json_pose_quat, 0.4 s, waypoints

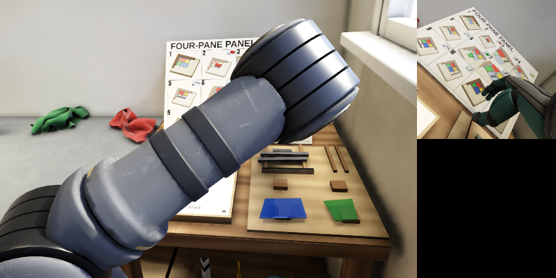R 621 -176 931, 46 6 -88, 89 0 46, 36, tips 13 15 104, 20 64 105, 5 64 105. Base. Camera -120 -180 1269, 88 16 -44, 14 -99 -7
{"arm": {"position": [0.621, -0.176, 0.931], "rotation": [0.146, 0.683, 0.690, 0.191], "gripper": 0.036, "thumb": [0.013, 0.015, 0.104], "index": [0.020, 0.064, 0.105], "middle": [0.005, 0.064, 0.105]}, "base": [0.000, 0.000, 0.000]}

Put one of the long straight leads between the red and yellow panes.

{"arm": {"rotation": [0.146, 0.683, 0.690, 0.190], "thumb": [0.014, 0.015, 0.104], "index": [0.020, 0.063, 0.105]}, "base": [-0.028, -0.034, 0.000]}
